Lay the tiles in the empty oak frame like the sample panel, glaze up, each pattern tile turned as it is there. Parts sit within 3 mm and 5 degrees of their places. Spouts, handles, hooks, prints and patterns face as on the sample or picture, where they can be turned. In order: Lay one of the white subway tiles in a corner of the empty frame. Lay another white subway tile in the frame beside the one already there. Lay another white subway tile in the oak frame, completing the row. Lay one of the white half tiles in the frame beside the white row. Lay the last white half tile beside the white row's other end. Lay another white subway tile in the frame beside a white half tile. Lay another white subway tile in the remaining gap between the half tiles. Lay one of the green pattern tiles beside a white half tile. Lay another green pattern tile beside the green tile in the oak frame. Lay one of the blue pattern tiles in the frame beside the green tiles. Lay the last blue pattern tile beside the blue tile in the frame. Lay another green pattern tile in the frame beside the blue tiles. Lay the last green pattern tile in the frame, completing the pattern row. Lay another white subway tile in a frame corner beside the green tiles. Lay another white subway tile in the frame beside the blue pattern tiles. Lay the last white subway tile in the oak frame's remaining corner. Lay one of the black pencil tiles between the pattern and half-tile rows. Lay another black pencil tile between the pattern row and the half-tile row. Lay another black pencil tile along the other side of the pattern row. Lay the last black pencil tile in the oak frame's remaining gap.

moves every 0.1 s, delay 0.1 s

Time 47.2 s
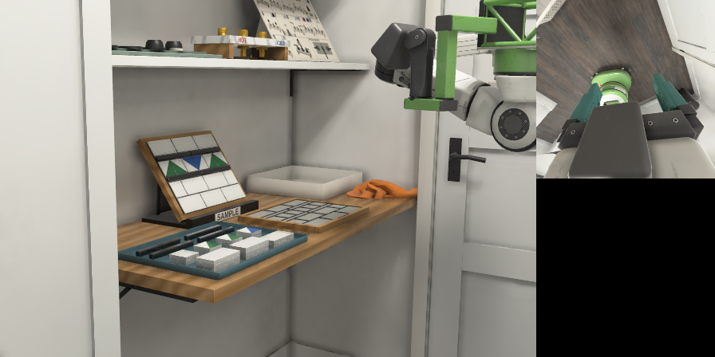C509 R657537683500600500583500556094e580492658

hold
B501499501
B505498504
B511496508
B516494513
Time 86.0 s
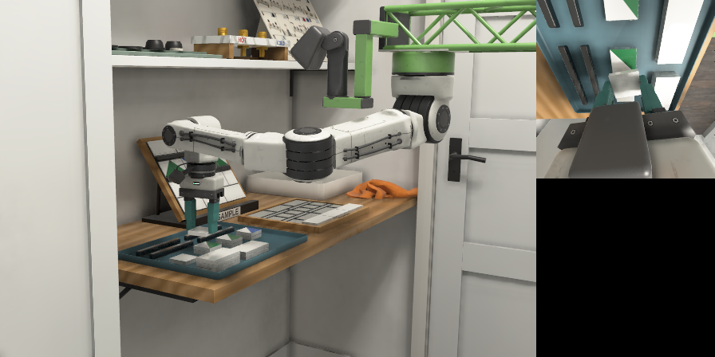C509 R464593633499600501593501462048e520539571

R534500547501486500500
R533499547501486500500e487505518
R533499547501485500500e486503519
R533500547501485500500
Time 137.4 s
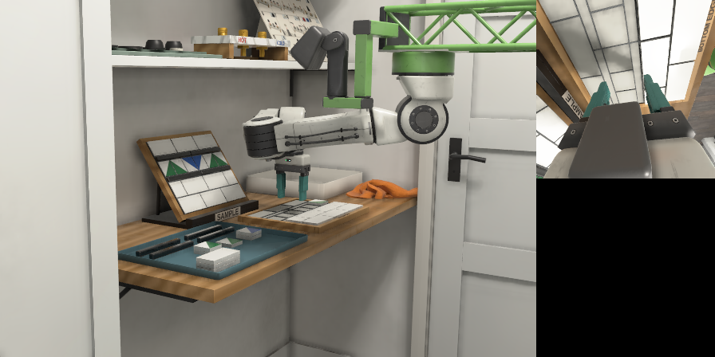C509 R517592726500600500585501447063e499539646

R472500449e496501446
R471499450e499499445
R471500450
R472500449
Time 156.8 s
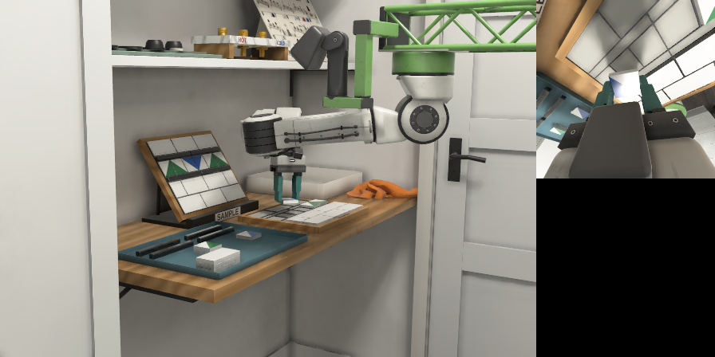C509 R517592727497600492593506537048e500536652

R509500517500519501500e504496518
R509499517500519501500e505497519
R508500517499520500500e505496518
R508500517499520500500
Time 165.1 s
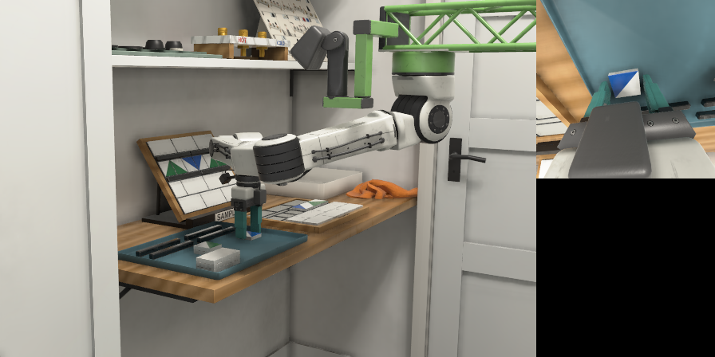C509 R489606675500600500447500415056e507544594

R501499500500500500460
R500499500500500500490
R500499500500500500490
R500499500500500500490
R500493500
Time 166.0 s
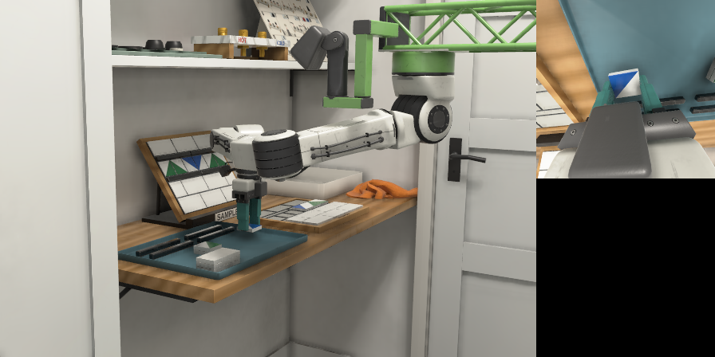C509 R490600676500600500452500412048e506542594

R513482525501481501500
R515489529501480501500
R515493530502480501500
R515496531502480501500
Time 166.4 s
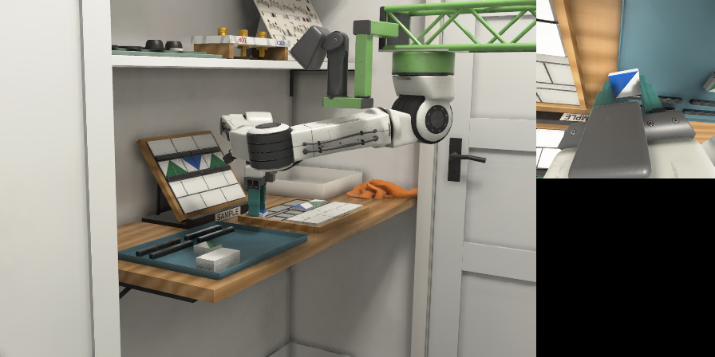C509 R496593688498600502482502402048e502540605

R515498531501480501500e492500530
R516499531501480501500e493500531
R516499530501480501500e494500529
R516500530502480501500
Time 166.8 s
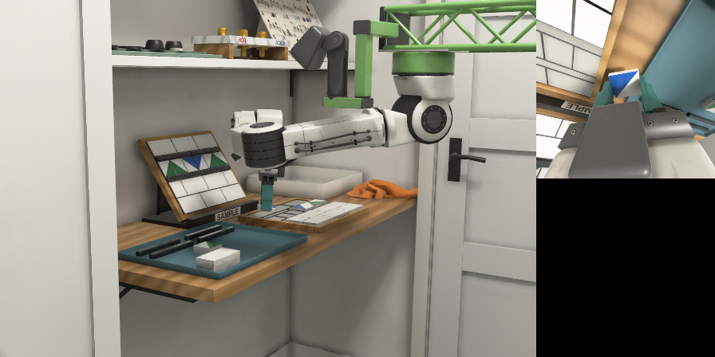C509 R503593701496600503511503401048e499540617

R515500531501480501500
R515499531501480501500
R515499530501480501500
R515500530501480502500
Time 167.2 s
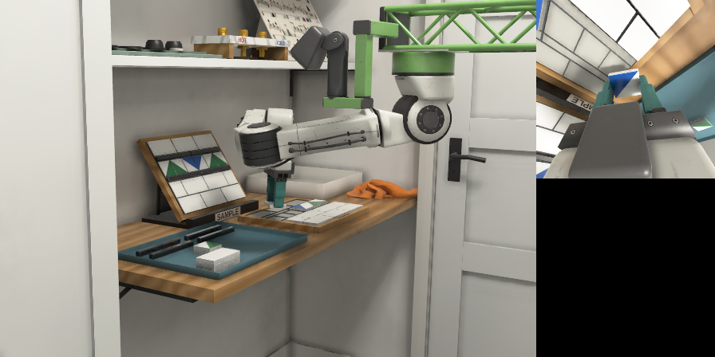C509 R508592712494600503535505407048e498541628

R516500530500480502500
R516500530500480502500
R515500530501480501500e504498535
R515501530501480501500
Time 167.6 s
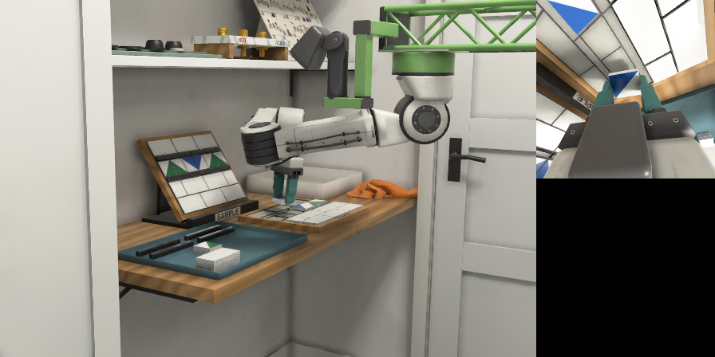C509 R514593725491600501560506420048e499542643

R515503529500480502500
R515506528500481502500
R513509525500483502500
R509510515500488501500
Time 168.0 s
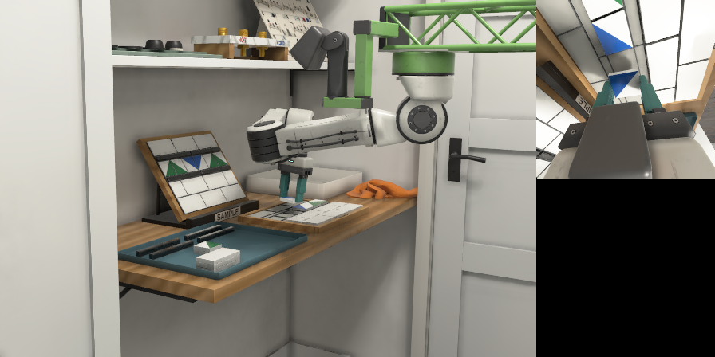C509 R520595736489599498580508440048e502542657

R504510506
R500506501
hold
hold
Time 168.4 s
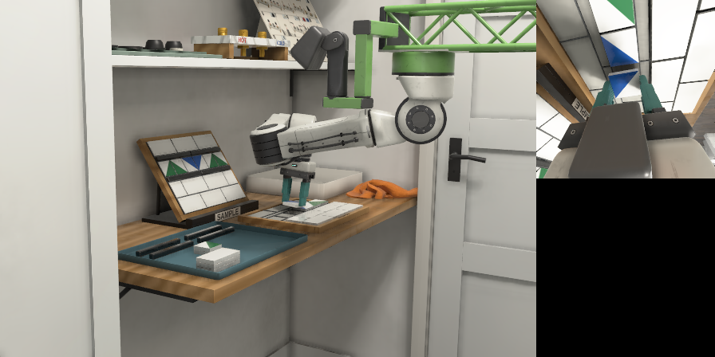C509 R522598739488599497584508447048e504545662

hold
R500505499
R500510499
R500510499
R500506500
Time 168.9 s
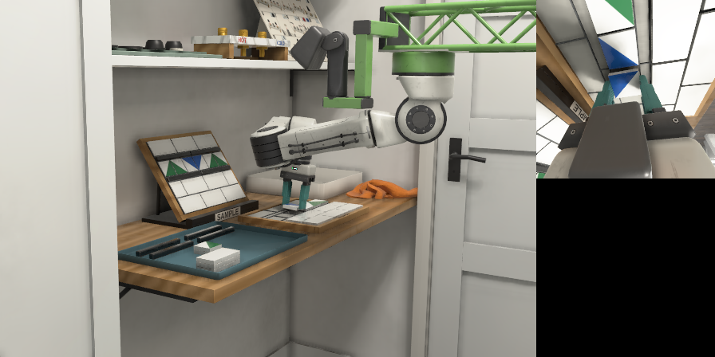C509 R522601739488599497584508446048e504546662

R502503501
R504502501500500499500
R504501501501500496500
R502502501502499493500
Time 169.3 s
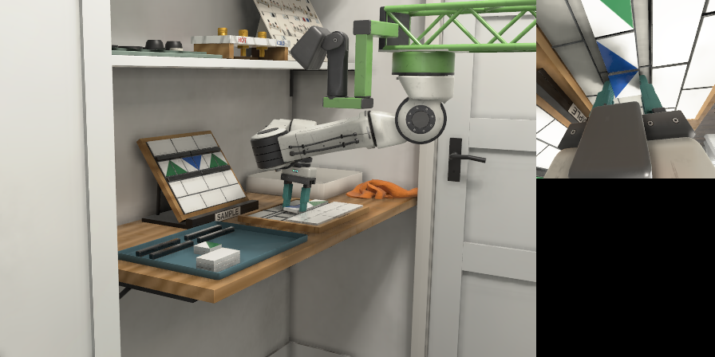C509 R523602739489599497584508446048e505547662

R500503501502499492500
R499503500502500493500
R500502500502500496500
hold
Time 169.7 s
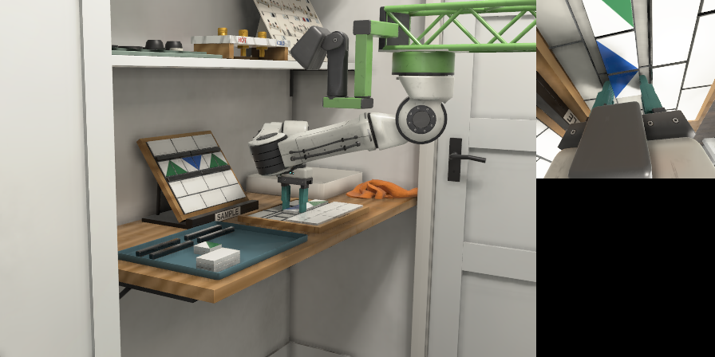C509 R522603739500600500585500447048e504551659

hold
R501500501500500500510
R501500501500500500507
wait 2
R500500500
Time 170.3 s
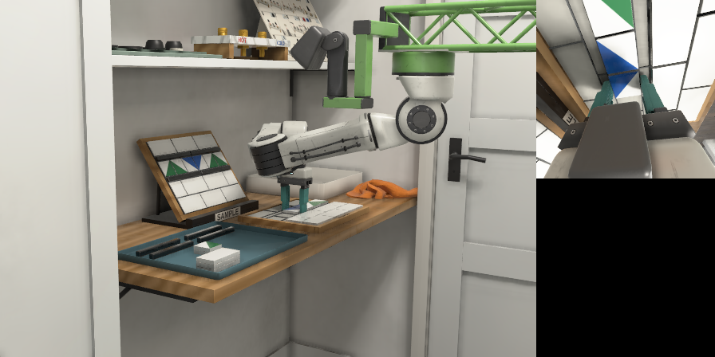C509 R523604740500600500585500447057e505551659

hold
R500496499
R500490500
R497483494500497500508e496490496
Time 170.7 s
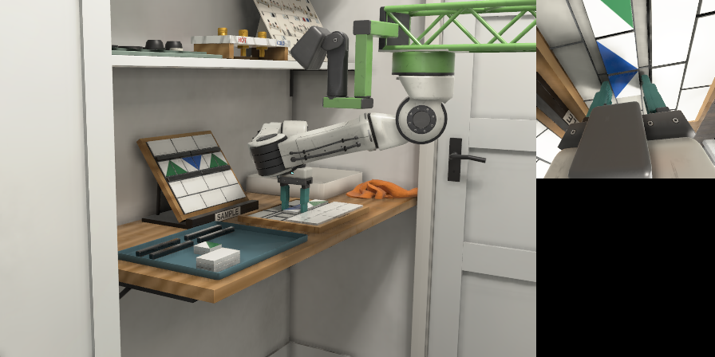C509 R522602739499600500585501447055e504550659

R492476485500492499500e492486485
R485477473500486500500
R480483463500483500500
R477492457500481500500e492500457
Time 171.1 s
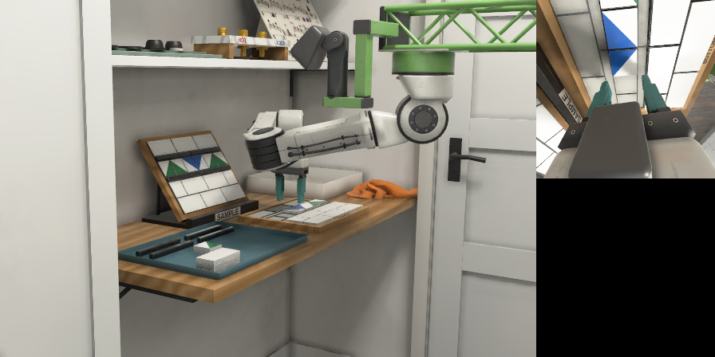C509 R517594729500600500593500462063e501546649

R475496456500481500500e492491453
R475498456499481500500e494489452
R475499456499481499500e498495453
R476500455500480499500
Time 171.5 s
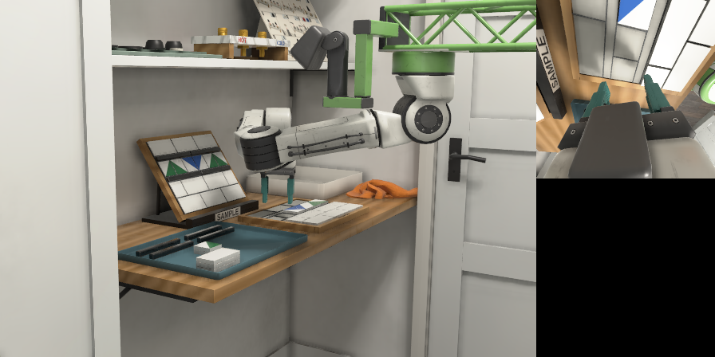C509 R508592713499600500599501486063e499544634

R476500455500481500500
R476500456499481500500
R476500456499481500500
R475499456500481500500e510500459
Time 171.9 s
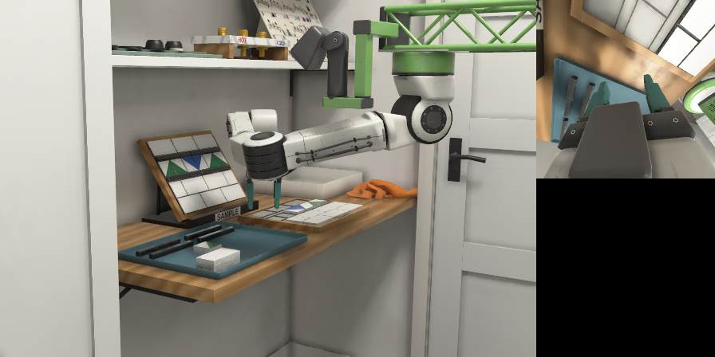C509 R497593693500600500599500517063e501546611

R475499455500481500500e512500460
R476500456500481500500e513499463
R476500456500481500500
R475500456499481500500
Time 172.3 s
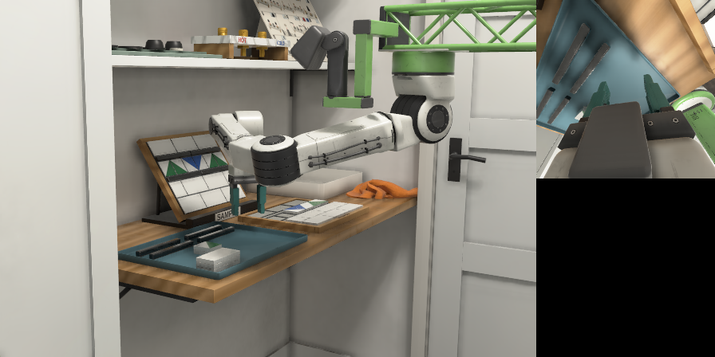C509 R488593677500600500592500540063e505546599

R475500456499481500500
R476500456500480500500
R476500455500481500500e515497473
R476500456500481500500
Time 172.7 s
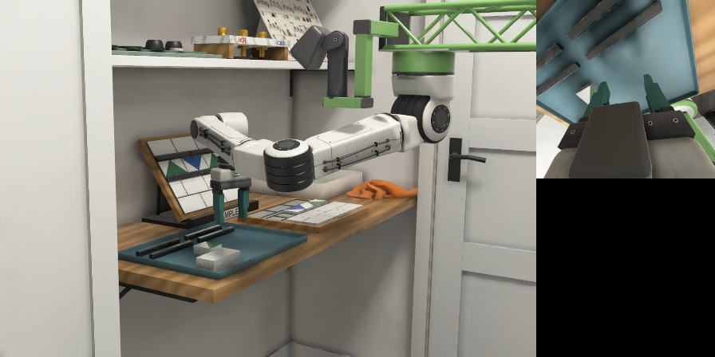C509 R476593656501600500575499566063e513547583

R476501457499481500500
R478504460499482500500
R482507467500485501500
R488509477500490501500
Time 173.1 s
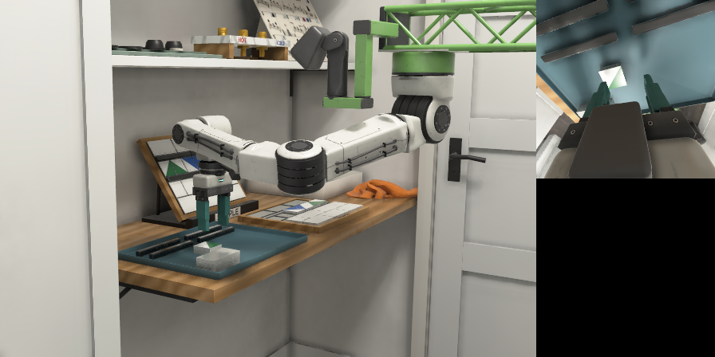C509 R467594640500600500556500583063e518547576

R494510489
R498508497
R500504500500500500500
hold
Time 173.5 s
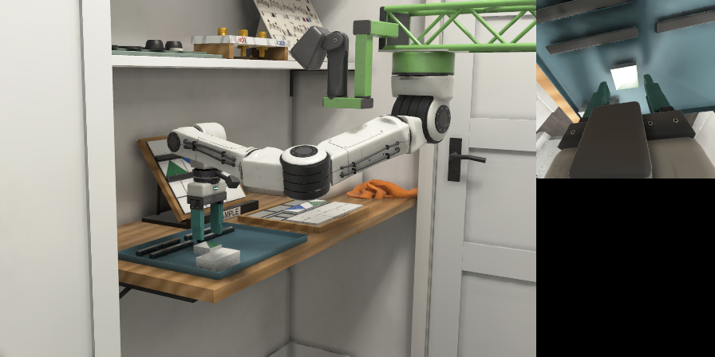C509 R465598637500600500553500585063e519549575

hold
R500505500
R500510500500501500500e501502500
R500513500
R500512500
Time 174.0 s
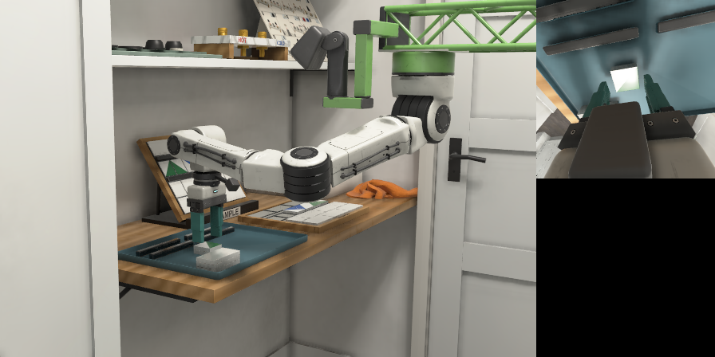C509 R465600637500600500553500585063e520550575

R500509501
R500505501
R501502500
hold
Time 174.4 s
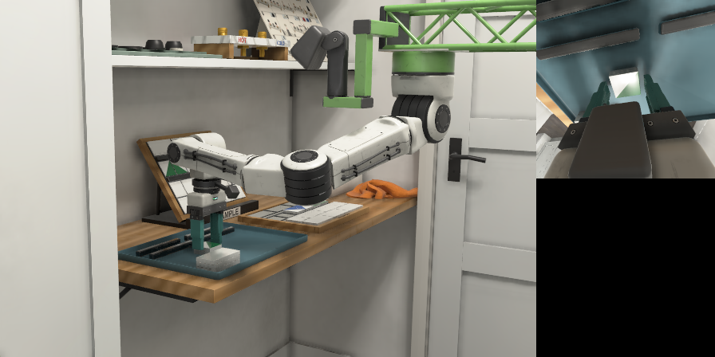C509 R465604637500600500553500585063e520552576

hold
R500500500500500500460
R500500500500500500460
R500499500500500500460
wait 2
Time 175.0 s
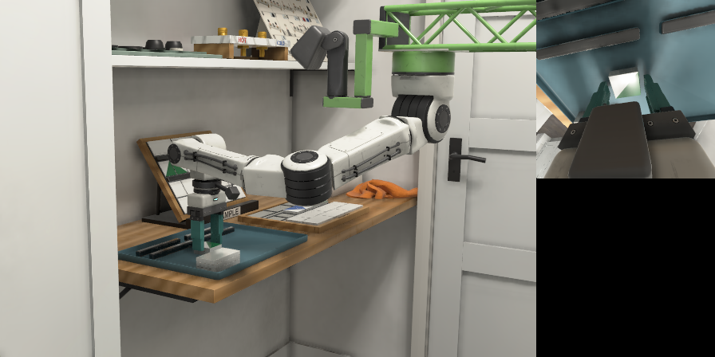C509 R465604637500600500553500585058e520552576

R500500500500500500460
R500500500500500500490
R500500500500500500490
R500499500500500500490
R500494500
R501487502500501500500
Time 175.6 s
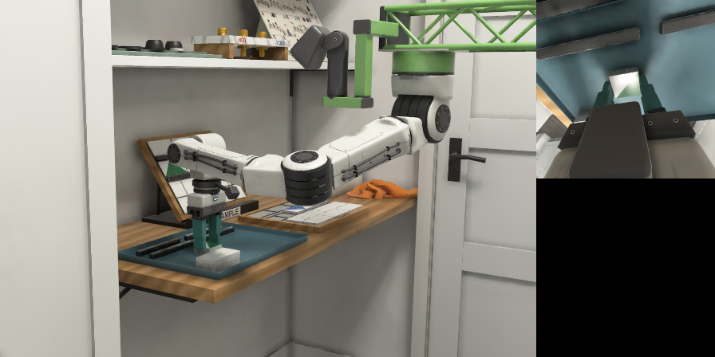C509 R465604637500600500553500585048e520552576

R505479509499506500500
R510475518499511500500
R516479528499516500500e488486510
R520486535499518500500
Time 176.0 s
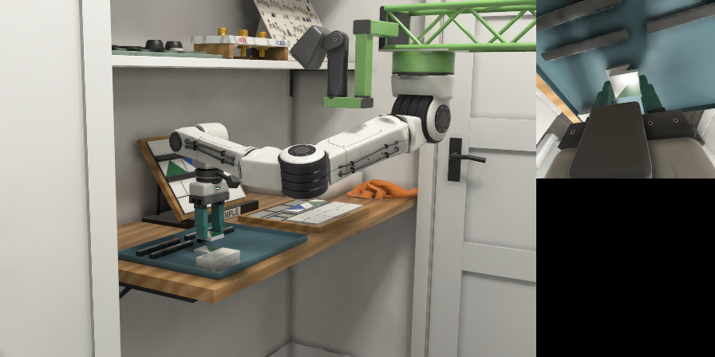C509 R467596640500600499560501580048e518548577

R522493538499519500500
R522497539499519500500e485495521
R522499540498519500500e483485521
R521499540498519500500e482483524
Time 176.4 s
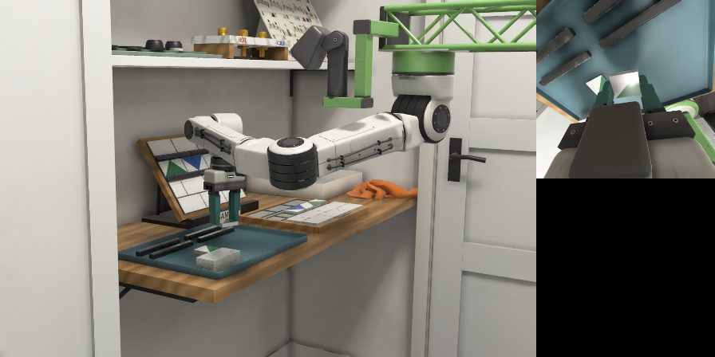C509 R476593655499600497579502562048e513545584

R521499539499519500500e484490527
R522499539499519500500e486496527
R522499539499519500500e486497531
R521500539499518500500e487498532
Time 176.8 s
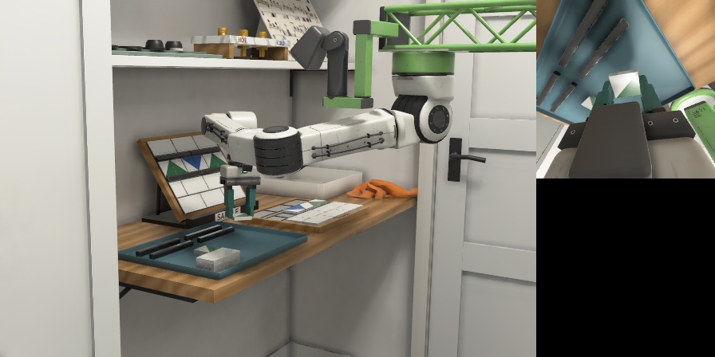C509 R485593672498600495593503538048e506540595

R521500539499518501500e488498534
R521500540499519501500e489497536
R522500540499519501500e490496537
R521499539500519501500
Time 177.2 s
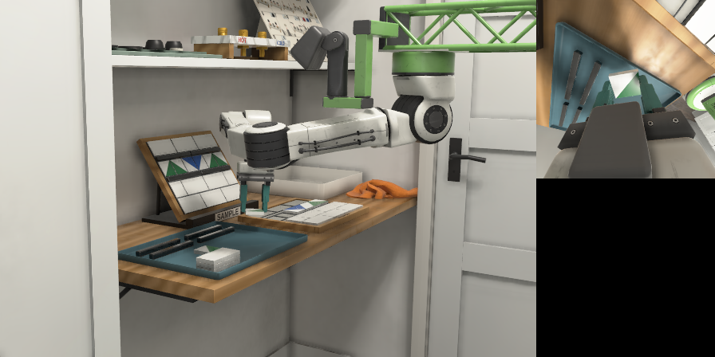C509 R493593688496600494599505512048e500539609

R521499539500519501500
R521499540499519501500
R522500540499519501500
R521500539500519501500
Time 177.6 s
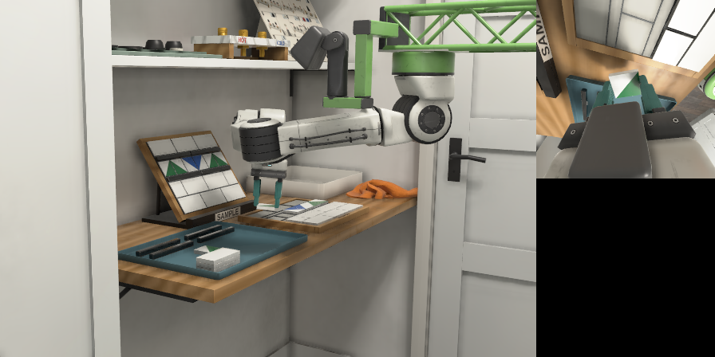C509 R502593705493600495599506484048e498538626

R521501539500518501500e501495541
R520503539500518501500e503496541
R518507534500517501500e504498535
R515510526500514501500
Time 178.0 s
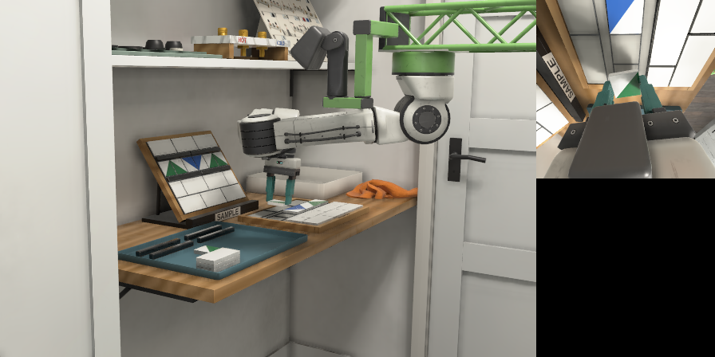C509 R512594723490599496589507456048e498537646

R509510515500508501500
R504509506
R500506501
hold
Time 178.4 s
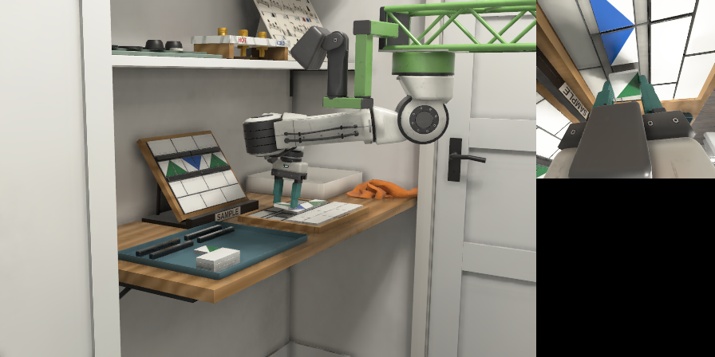C509 R515598728489599497584508447048e499538651

hold
hold
R500504500
R500509500
R500510500
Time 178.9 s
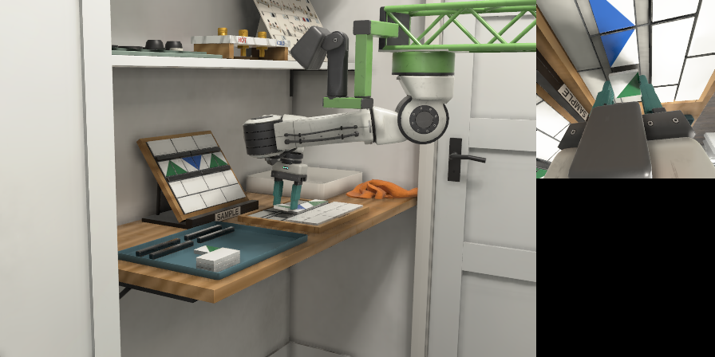C509 R515599728489599497584508447048e500539651

R501507500
R503504500
R504501501
R503501501501500497500
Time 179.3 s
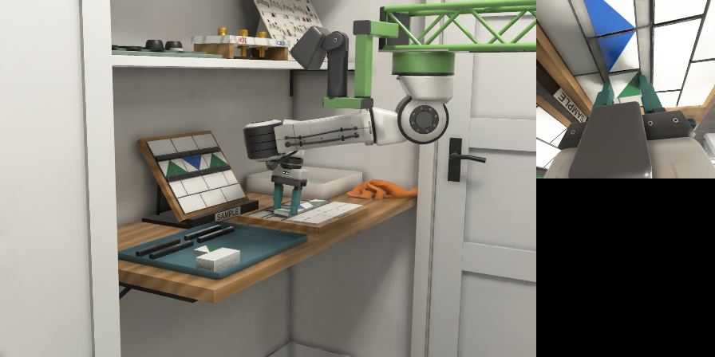C509 R515602728489599497584508447048e500541651

R501502501502500493500
R500503500503500492500
R500503500502500493500
R500502500501500496500
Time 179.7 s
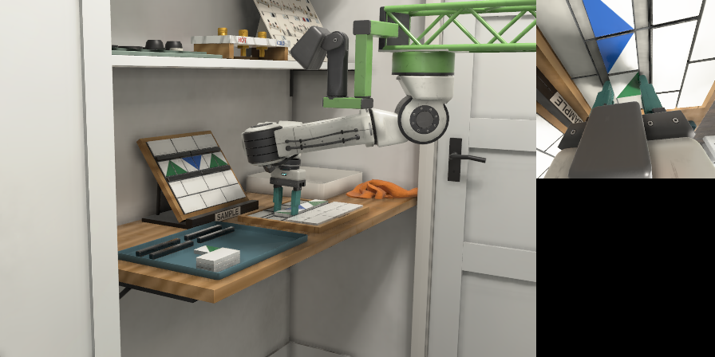C509 R516603728496600499585503447048e500543648

hold
hold
R500500500500500500510
R500500500500500500507
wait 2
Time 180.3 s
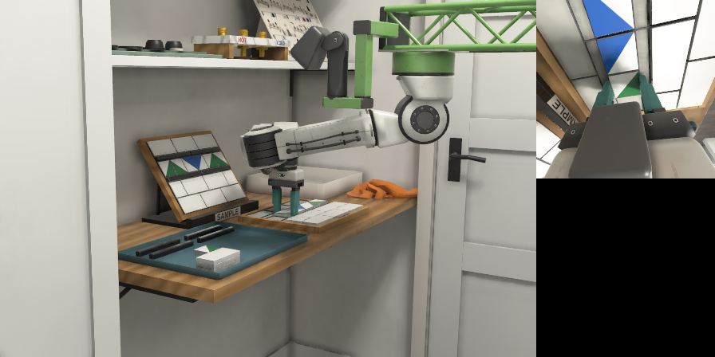C509 R516603728500600500585500447048e500545648

hold
hold
R500497500
R501491500
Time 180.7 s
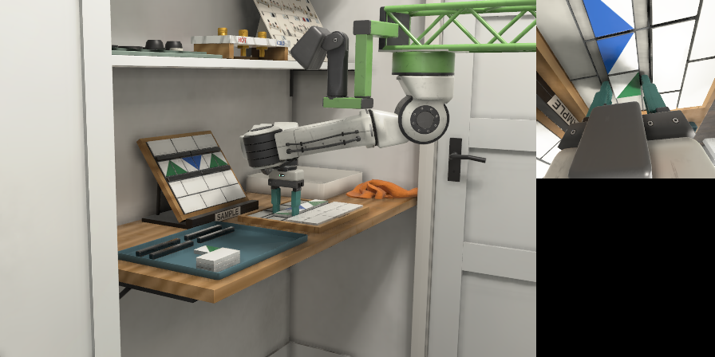C509 R516603729500600500585500447055e500545648

R497483494500500500508
R491476483
R483476470e494486470
R478483460e495489458
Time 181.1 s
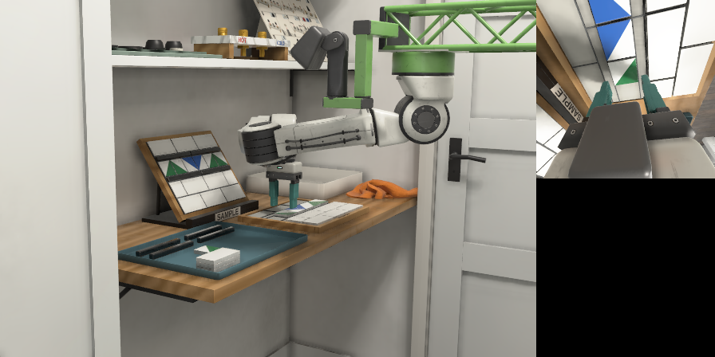C509 R513596724500600500585500447055e499542644

R475491453e497492449
R474497450
R473499450
R473499451
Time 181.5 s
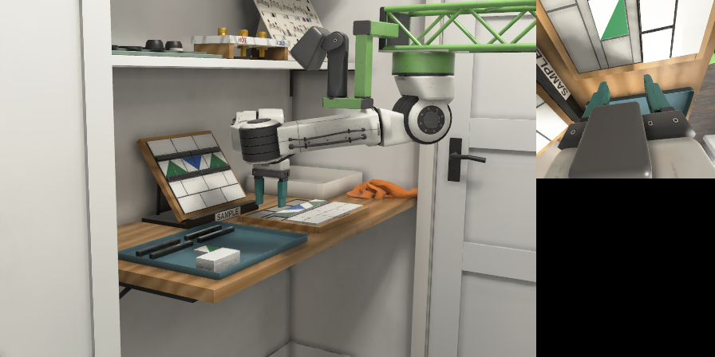C509 R503593705500600500585500447063e498539625

R473500451
R473500451e511496455
R473500451e513495456
R474499450e515496459
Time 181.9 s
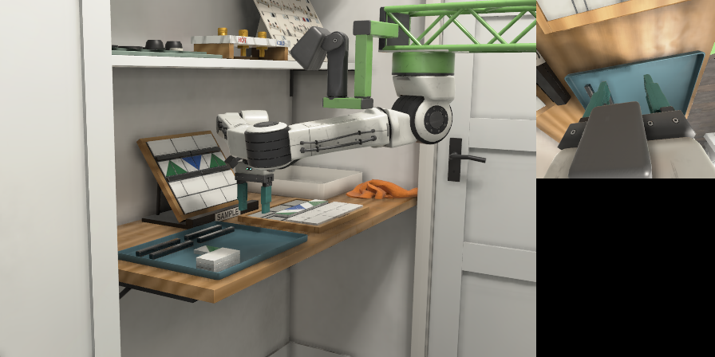C509 R491593684500600500585500447063e502539605

R473499450e517498460
R473500451e517497464
R473500451e517497468
R473500451e518504471
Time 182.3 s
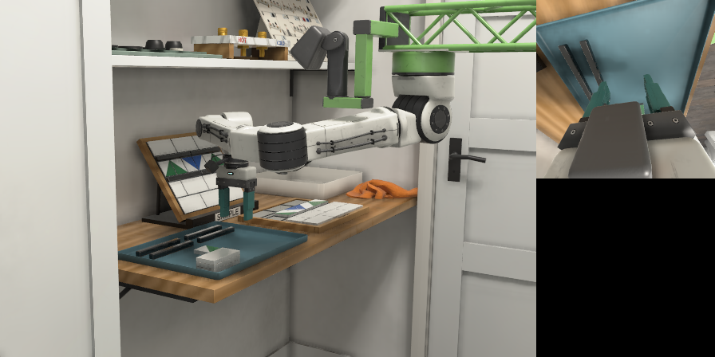C509 R480593664500600500585500447063e508537588

R473501451
R475504453
R478508459
R483513468
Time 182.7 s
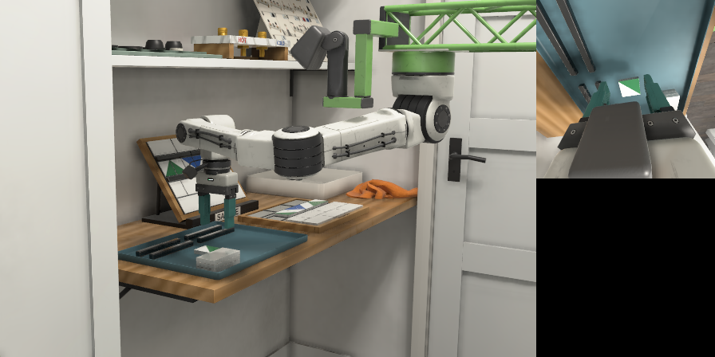C509 R468594642500600500585500447063e517539575

R489516480
R495514491
R499509497
hold
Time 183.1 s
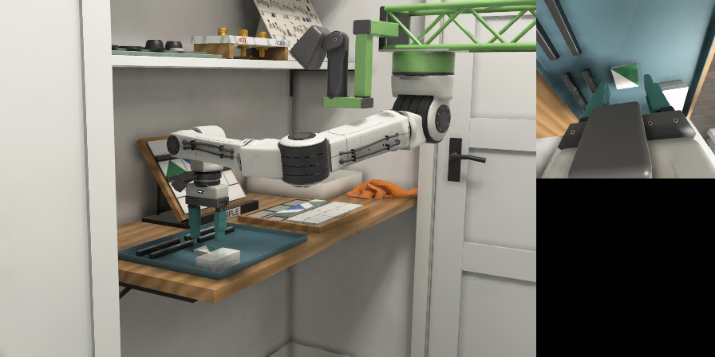C509 R465600637500600500585500447063e519542574

hold
hold
R500505501
R500511500
R500513500
